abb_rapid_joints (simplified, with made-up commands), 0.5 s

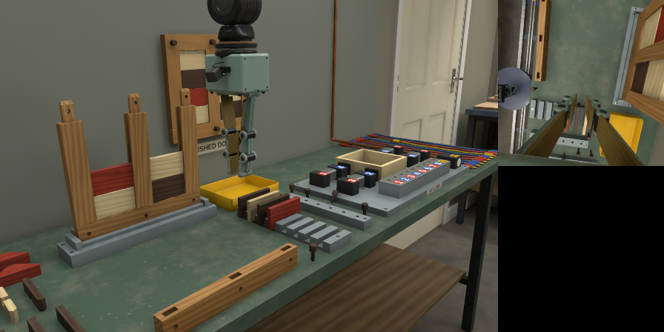R joints -16 36 103 1 41 104, 759 211 158, 0 1 -100, 100 1 0, 23. Torso joints 135. Base. Camera 87 803 412, 70 -65 -28, -69 -73 -3
MoveAbsJ [-15.7,36.0,103.4,1.3,40.6,104.0], v10, fine, tool0;
g_MoveTo 22.9;
Set_torso [134.6];
Set_base [0.0,0.0,0.0];

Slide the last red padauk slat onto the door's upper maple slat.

MoveAbsJ [-8.8,36.3,111.8,0.5,31.9,98.5], v300, fine, tool0;
